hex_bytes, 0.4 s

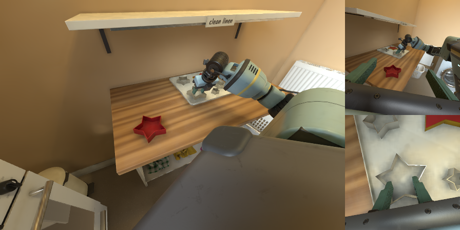R 146 362 565, -16 89 43, 95 2 32, 43. L -266 149 64, 67 7 74, 74 7 -67, 110. Camera 394, 0 70 72, 100 0 0

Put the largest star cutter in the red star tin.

8767D46DC800800800941800800800800800800000
